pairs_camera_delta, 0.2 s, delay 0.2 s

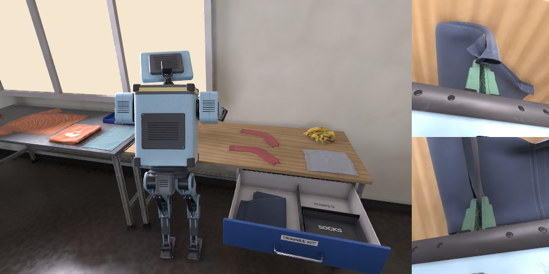R -216 -131 1989, -37 80 48, 25 -41 88, 7. L -387 -137 2039, 10 94 32, 26 -34 91, 5. Base. Camera 1031, -3 -90 -44

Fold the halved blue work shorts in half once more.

R: position x=+10 y=+9 z=+41 rotation rx=-0.8 ry=-0.6 rz=+1.2 grip=-2 | L: position x=+8 y=+10 z=+40 rotation rx=-1.1 ry=-0.3 rz=+0.8 grip=+2 | base forward=+0 left=+0 turn_left=+0.0
